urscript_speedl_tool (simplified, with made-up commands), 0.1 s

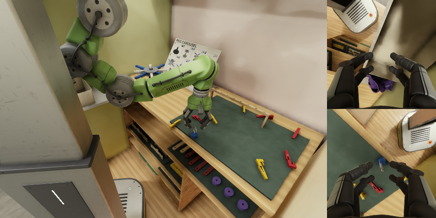R 143 467 523, 0 100 0, -99 0 10, 36, tips 18 -26 147, 18 26 147, -18 26 147, -18 -26 146. L -522 402 768, 5 99 10, -88 0 48, 38, tips 18 27 147, 18 -27 147, -18 -27 147, -18 27 147. Base. Camera 558, 0 60 80, 100 0 0

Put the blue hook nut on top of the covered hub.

right: speedl(in_tool([-0.006, -0.001, 0.094, -0.07, -0.04, -0.09]), a=5)
right: rq_move(208)
right: set_thumb([0.000, -0.057, 0.028])
right: set_index([0.000, 0.097, 0.038])
right: set_middle([0.000, 0.088, 0.039])
right: set_ring([0.000, -0.090, 0.030])
left: speedl(in_tool([0.000, 0.000, 0.000, 0.00, 0.00, 0.00]), a=5)
left: rq_move(179)
left: set_thumb([0.000, 0.000, 0.000])
left: set_index([0.000, 0.000, 0.000])
left: set_middle([0.000, 0.000, 0.000])
left: set_ring([0.000, 0.000, 0.000])
set_base([0.000, 0.000, 0.00])
